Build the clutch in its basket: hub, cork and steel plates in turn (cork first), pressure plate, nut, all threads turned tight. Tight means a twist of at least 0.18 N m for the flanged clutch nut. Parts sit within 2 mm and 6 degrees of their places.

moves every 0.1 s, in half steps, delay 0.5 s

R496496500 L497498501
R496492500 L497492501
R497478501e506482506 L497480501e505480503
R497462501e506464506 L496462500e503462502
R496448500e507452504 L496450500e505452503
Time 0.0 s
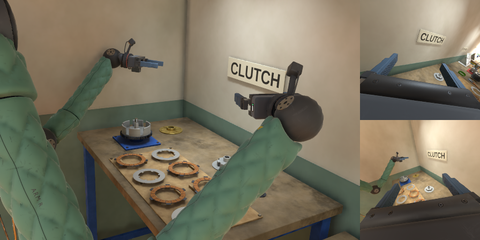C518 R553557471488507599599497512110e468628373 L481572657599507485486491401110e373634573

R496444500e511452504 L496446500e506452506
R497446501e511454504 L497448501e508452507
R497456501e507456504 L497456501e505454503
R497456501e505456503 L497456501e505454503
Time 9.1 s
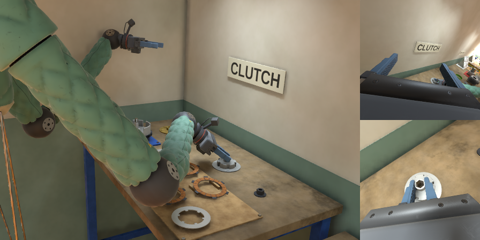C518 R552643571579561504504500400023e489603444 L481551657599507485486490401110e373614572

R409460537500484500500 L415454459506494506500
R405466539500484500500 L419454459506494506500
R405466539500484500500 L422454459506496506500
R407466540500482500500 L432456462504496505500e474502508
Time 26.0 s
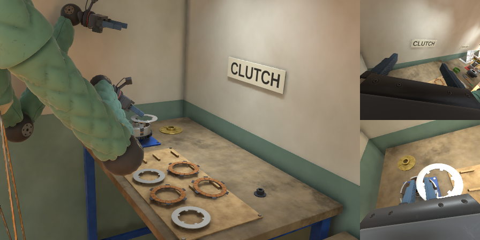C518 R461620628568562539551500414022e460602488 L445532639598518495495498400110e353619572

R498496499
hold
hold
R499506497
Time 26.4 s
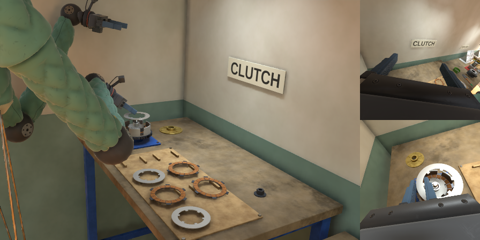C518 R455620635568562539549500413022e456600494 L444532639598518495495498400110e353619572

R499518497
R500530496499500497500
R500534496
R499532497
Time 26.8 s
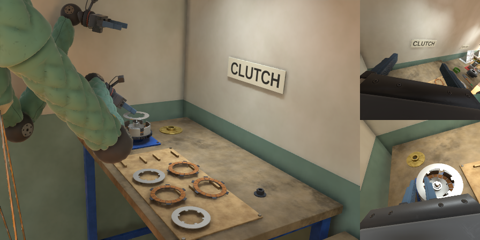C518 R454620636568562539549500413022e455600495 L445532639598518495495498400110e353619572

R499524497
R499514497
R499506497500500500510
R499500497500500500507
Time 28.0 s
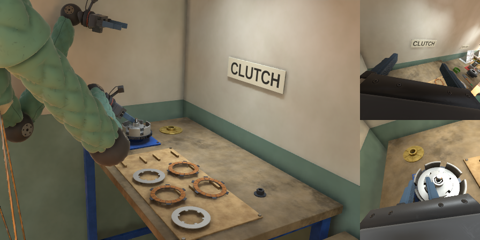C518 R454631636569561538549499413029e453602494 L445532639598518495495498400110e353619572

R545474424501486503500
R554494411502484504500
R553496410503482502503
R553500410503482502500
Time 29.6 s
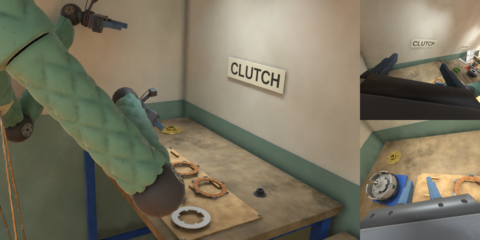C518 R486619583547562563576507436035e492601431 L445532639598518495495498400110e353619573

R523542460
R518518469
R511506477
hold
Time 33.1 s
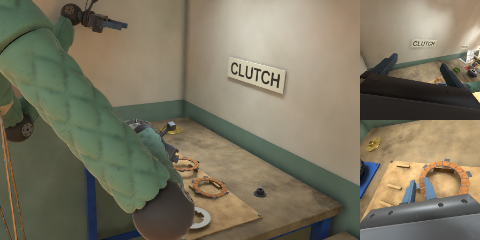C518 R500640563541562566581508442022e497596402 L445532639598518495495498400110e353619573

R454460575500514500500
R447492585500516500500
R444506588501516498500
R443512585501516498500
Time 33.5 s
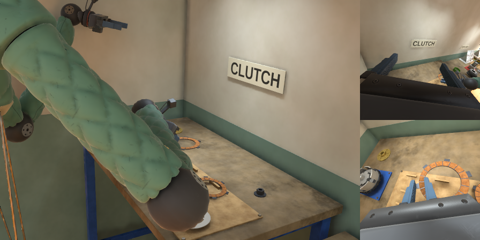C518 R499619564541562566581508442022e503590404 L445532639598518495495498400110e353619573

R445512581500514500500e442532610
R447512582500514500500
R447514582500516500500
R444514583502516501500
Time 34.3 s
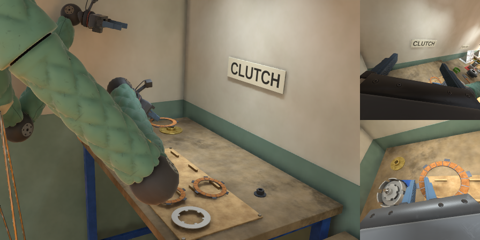C518 R479614597554563557568508427022e487603448 L445532639598518495495498400110e353619572

R448512572500512500500
R455506564500510500500
R465500551
R477498535502502501500
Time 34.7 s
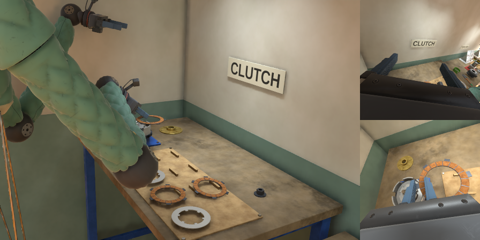C518 R468617615560562550558508419022e474604470 L444532640598518495495498400110e353619572

R486498520
R494496506
hold
hold
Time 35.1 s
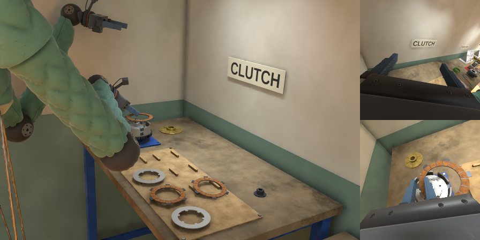C518 R457620632565562544550508414022e460602489 L444532640598518495495498400110e353619572

hold
hold
R499506497
R499516497
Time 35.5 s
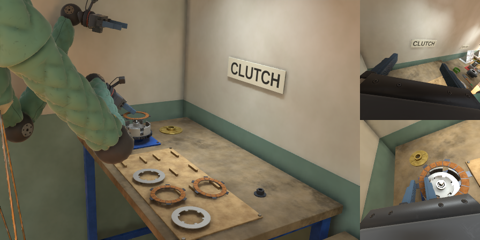C518 R454620638565562543549509413022e456600494 L445532639598518495495498400110e353619572

R500528496501500498500
R500532496
R500530496
R499524497
R499512497
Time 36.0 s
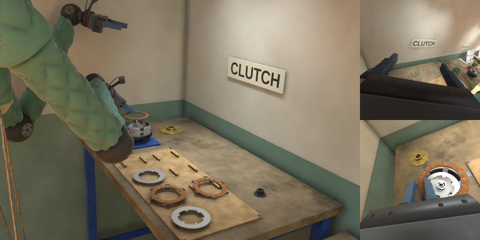C518 R453622638565562543549509413022e456601494 L444532639598518495495498400110e353619572

R499506497500500500510
R499500497500500500508
hold
hold
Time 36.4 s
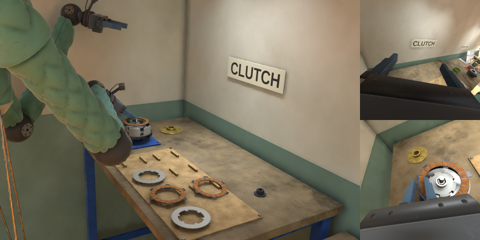C518 R454629638566561544549509413022e455602493 L445532639598518495495498400110e353619572

R499496497
R499486497
R499470495
R502446489
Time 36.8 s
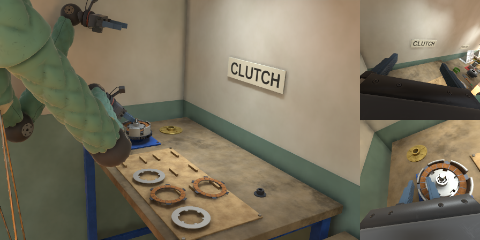C518 R454630638566561544549509413032e455602493 L445532639598518495495498400110e353619572

R504434477500498500503
R511450446498494499500e529508466
R516476414497492498504
R519494397497490498500
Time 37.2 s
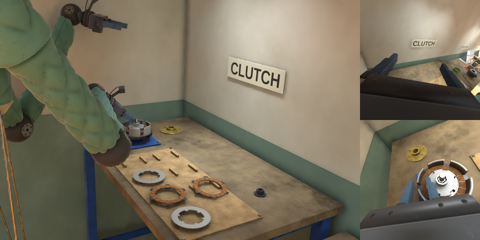C518 R454630638566562544549509413030e455602493 L445532639598518495495498400110e353619572

R521500394498488499500
R520508396498488499500
R518514399497490498500
R519522397497490498500
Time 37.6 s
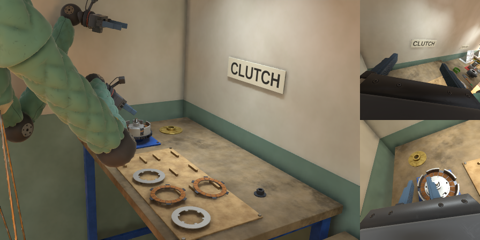C518 R455619630565562545552508415034e462604484 L445532640598518495495498400110e353619572

R519524400497490498500
R519528397497490498500
R517528401498490499500
R519530400497490501500
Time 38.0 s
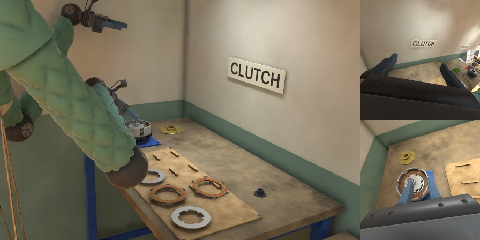C518 R459620608561562549559506419034e472608463 L445532639598518495495498400110e353619572

R518528402497490501500
R518528402497492498500
R517528401497492498500e523484395
R517526403498490499500e521480397
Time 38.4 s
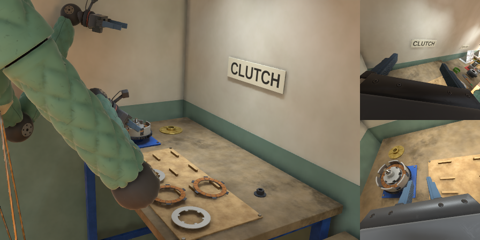C518 R462624590559562552564504423034e478609447 L444532639598518495495498400110e353619572

R517524408498490499500
R514520420498494499500
R512512437
R507506457
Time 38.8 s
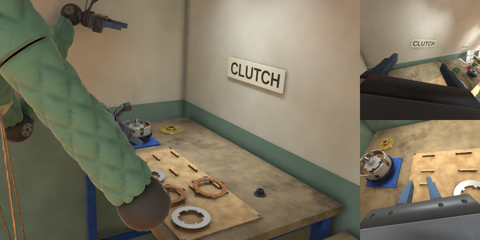C518 R466631569555563555569502428034e485607424 L445532639598518495495498400110e353619572

R504502474
R503498488
R500498496
hold
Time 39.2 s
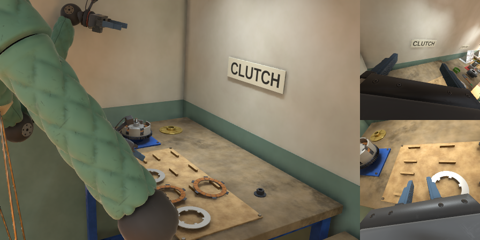C518 R470637549552564557574500433034e490601400 L445532639598518495495498400110e353619573

hold
R502504501
R505514503
R507524504498502499500
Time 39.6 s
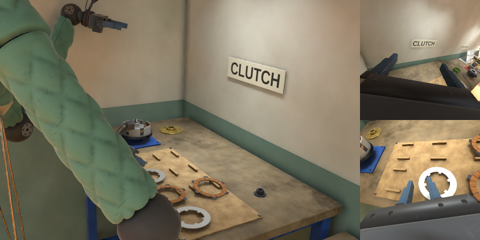C518 R471637544552564557574500433034e490600397 L445532639598518495495498400110e353619573

R508528507
R504524505
R503518499
R499508497
R499504497
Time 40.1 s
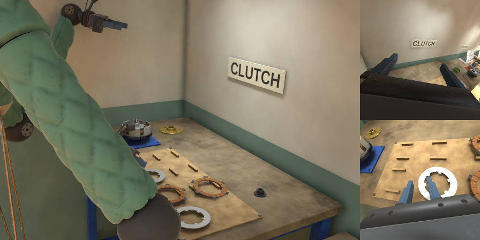C518 R472639545552564557574500432034e490600397 L445532639598518495495498400110e353619573

hold
hold
R498498499500500500466
hold
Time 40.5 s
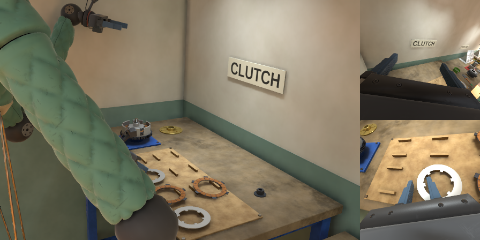C518 R473645546553564556573499432034e489602398 L445532639598518495495498400110e353619573

hold
hold
R499494497
R499484497
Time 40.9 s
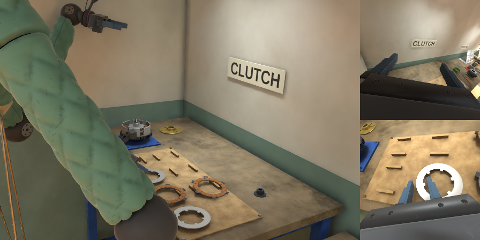C518 R473645546553564556573499432034e489602398 L445532639598518495495498400110e353619573

R498472503
R493464528501504498500
R488460556501508498500
R482460582500510500500
R478466592500510500500
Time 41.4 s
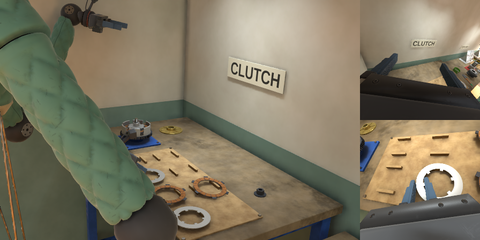C518 R473645546553564556573499432022e489602398 L445532639598518495495498400110e353619573

R478470596500510500500
R477470598500510500500
R477468598500512500500
R478468596502512501500
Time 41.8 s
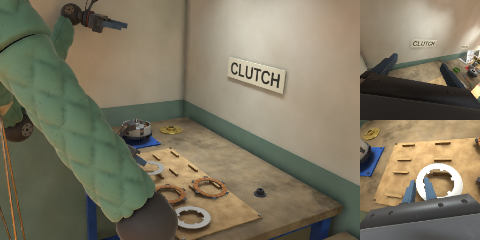C518 R472639552554564555571499430022e488603405 L445531639598518495495498400110e353619573

R479470594502510501500
R478468596501510498500
R479468594501510498500
R479468594500510500500
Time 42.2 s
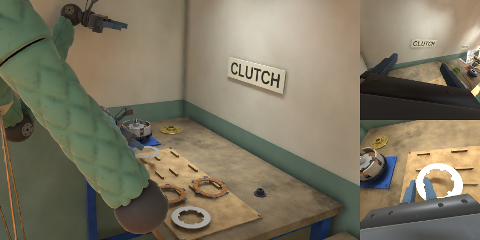C518 R467632575559564550565499424022e481609435 L445532640598518495495498400110e353619573

R478468596500512500500
R478470596500512500500
R477476593502508501500
R479484590502506501500
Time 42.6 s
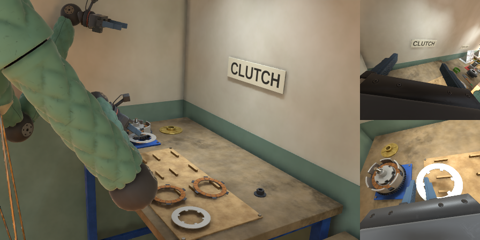C518 R463627594562564545559500419022e475610453 L445532639598518495495498400110e353619573

R482492578
R485496561
R491496539
R493496524
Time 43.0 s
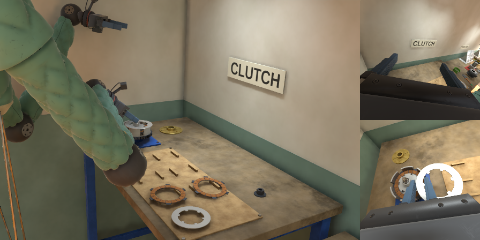C518 R458621618566564539551499414022e464605481 L444532640598518495495498400110e353619572

hold
R497496501
hold
R499496497
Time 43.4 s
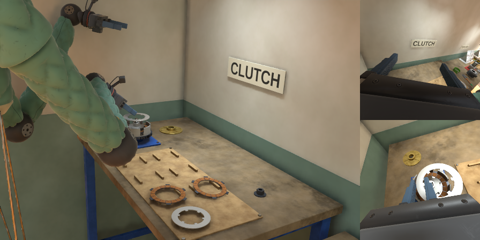C518 R455620634567564538549500413022e458600494 L444532640598518495495498400110e353619572

hold
hold
hold
R500496496
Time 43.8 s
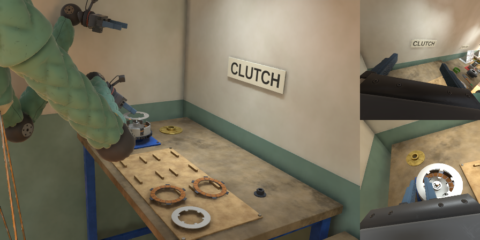C518 R454620636567564538550500413022e457599495 L445532639598518495495498400110e353619572

hold
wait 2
R499506497499500497500
R499518497
R499530497
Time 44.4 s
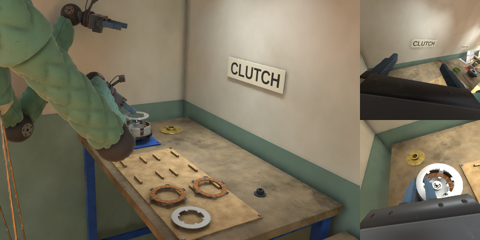C518 R454620636567564538550500413022e457599495 L444532639598518495495498400110e353619572

R499534497498500499500
R499530497
R499522497
R500514496
R500506496500500500510
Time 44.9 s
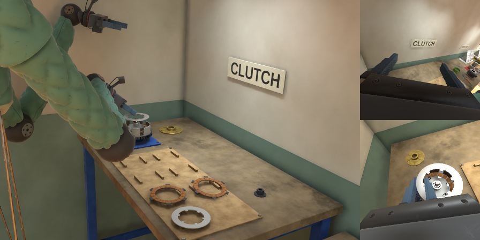C518 R454622636567563538550499413022e457600495 L445532639598518495495498400110e353619572

R499500497500500500507
hold
hold
R499494497
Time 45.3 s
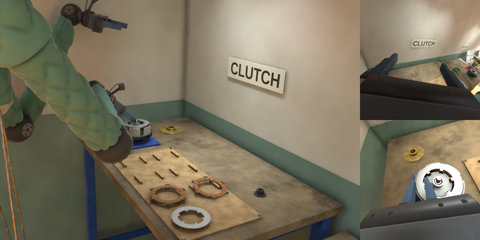C518 R454629636568563538550498413022e455601495 L445532639598518495495498400110e353619572

R501484498
R502468497
R503446488
R506434474502502501503e510498494
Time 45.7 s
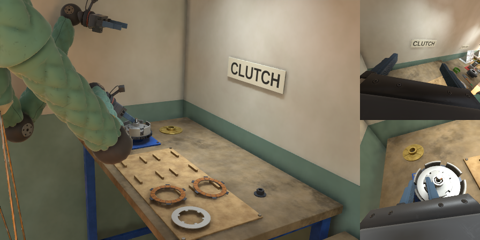C518 R454631636568563538550498413029e455601494 L445532639598518495495498400110e353619572

R518452441502508501500
R531478412502512501504
R539494395503512499500
R539498395504512500500
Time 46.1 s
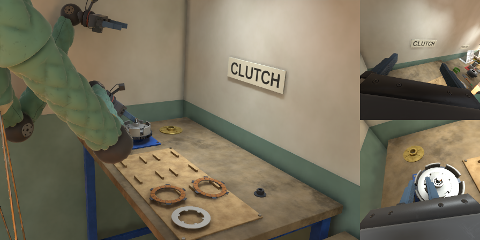C518 R455628636568563538550498413029e456600495 L445532639598518495495498400110e353619572

R537504394502514501500
R536506396502514501500
R536510396502512501500
R536514396502512501503
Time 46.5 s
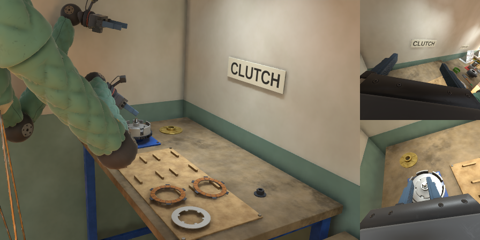C518 R458619625569564535546500411033e461603487 L444532639598518495495498400110e353619572

R537518394503512499500
R536520396503512499500
R536522396502512501500
R535522398502512501500
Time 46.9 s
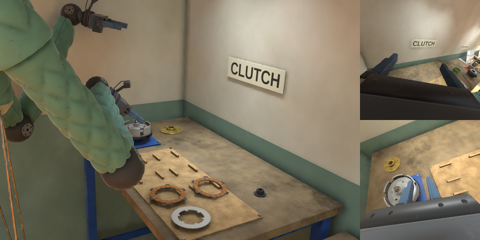C518 R467620601571564530537502407033e468610465 L445532639598518495495498400110e353619572

R536520400502510501500
R535522398502510501500
R535522398502512501500
R534522399503512499500
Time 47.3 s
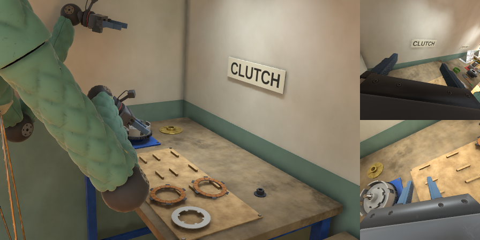C518 R475624579573563525529504404036e472613444 L445532639598518495495498400110e353619572

R536522400503512499500
R537522399502512501500
R533520401502510501500
R533520405502510501500
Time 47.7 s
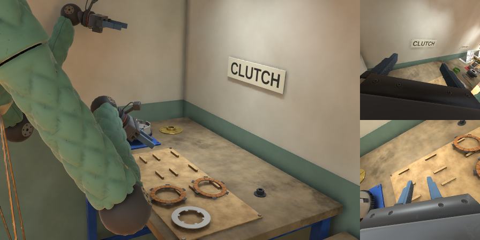C518 R482629557574564520522506403036e475614424 L445532639598518495495498400110e353619572

R527516418
R521510436500504500500
R514504457
R508502475
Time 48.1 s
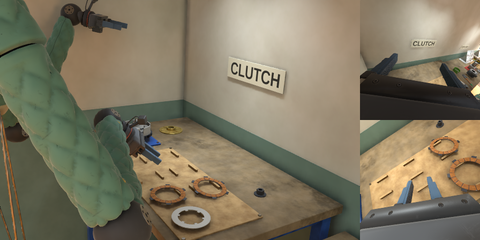C518 R489633539575564516514508401036e476612408 L445532639598518495495498400110e353619572

R503498488
hold
hold
hold
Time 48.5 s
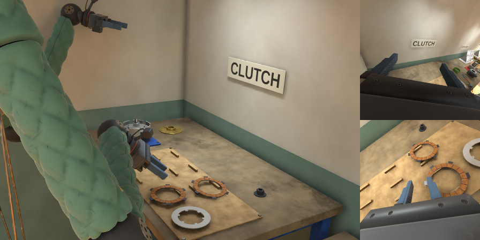C518 R495637521576564513509509401036e477607390 L445532639598518495495498400110e353619573

hold
hold
R498498499
hold
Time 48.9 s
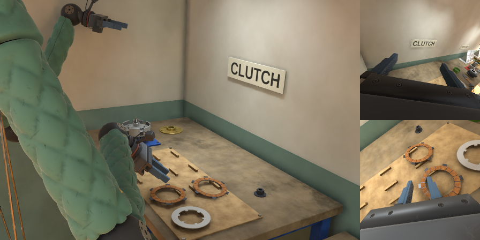C518 R496638519576564512509509401036e478607388 L445532639598518495495498400110e353619573

hold
R503506499500502500500
R506516501500504500500
R509524501501504498500
R511528502501504498500
R506526501
R500520500
R497510498
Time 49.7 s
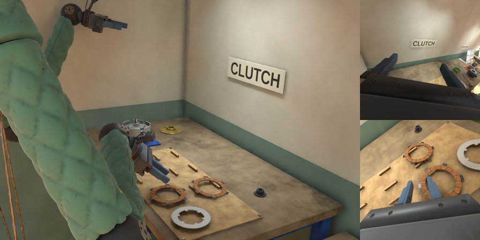C518 R496639519576564512508508401036e477607388 L445532639598518495495498400110e353619573

hold
R499500497
R499498497500500500464
hold
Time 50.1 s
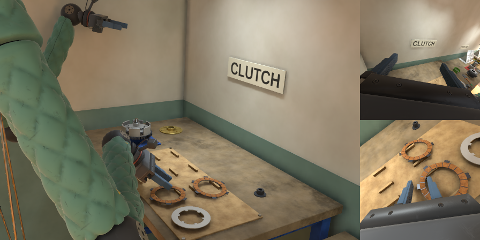C518 R498645519577564510506509401036e476608389 L445532639598518495495498400110e353619573

hold
R500498500
hold
hold
R498496499
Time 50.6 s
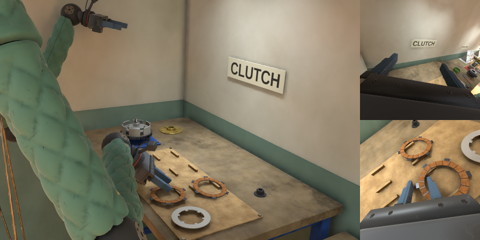C518 R498646519576564510506509401036e476608389 L445532639598518495495498400110e353619573

R498484499
R499466497
R499438497
R498412499
R498392499
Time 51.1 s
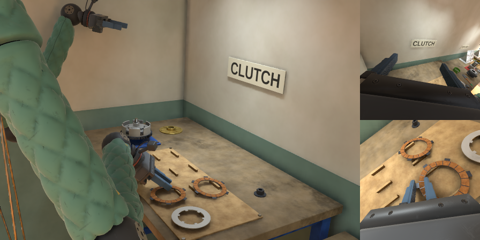C518 R498646519576564510506509401022e476608389 L445532639598518495495498400110e353619573

R498388503
R491394523500498500500
R481408547500494500500
R470438575498492499500e504516595
